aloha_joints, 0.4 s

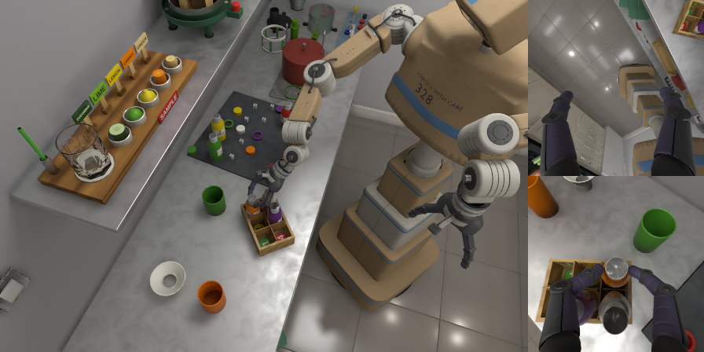R joints 67 13 -86 51 -38 -42 -151, 629 -221 133, 62 -15 -77, -23 -97 0, 34, tips 0 -26 146, 0 25 146. L joints 140 8 -146 63 -80 62 -145, 455 280 488, 0 0 -100, 0 -100 0, 126, tips 0 75 146, 0 -74 147. Torso joints 650. Base. Camera 970 359 1260, -31 -47 -83, -82 57 -1
[2.435, 0.136, -2.540, 1.092, -1.396, 1.091, -2.535, 1.00, 0.000, 0.075, 0.146, 0.000, -0.074, 0.147, 1.172, 0.232, -1.507, 0.882, -0.670, -0.729, -2.628, 0.27, 0.000, -0.026, 0.146, 0.000, 0.025, 0.146, 0.650, 0.000, 0.000, 0.000]

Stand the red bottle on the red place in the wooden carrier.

[2.436, 0.132, -2.547, 1.088, -1.396, 1.097, -2.539, 1.00, 0.000, 0.075, 0.146, 0.000, -0.074, 0.147, 1.063, 0.262, -1.245, 0.946, -0.617, -0.873, -2.873, 0.32, 0.000, -0.029, 0.146, 0.000, 0.028, 0.146, 0.649, 0.000, 0.000, 0.000]
